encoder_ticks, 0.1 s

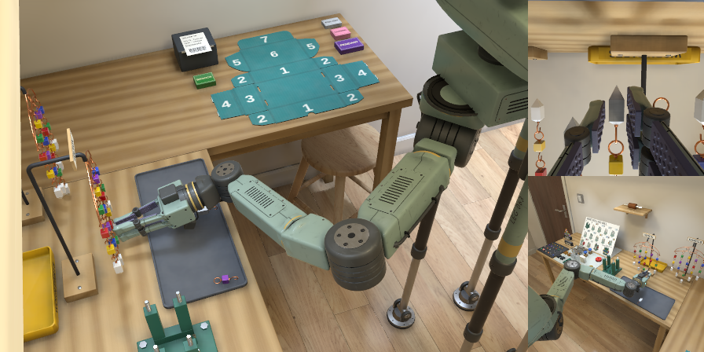R joints -40 90 104 112 -2 -71 -100, 903 -114 84, 98 1 -20, -1 100 0, 19. Torso joints 589. Base. Camera 813 715 983, -19 -68 -71, -95 30 -4
1590,3070,3232,3321,2021,1242,911,19,589,0,0,2048

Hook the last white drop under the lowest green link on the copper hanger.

1589,3076,3229,3342,1999,1217,927,19,589,0,0,2048
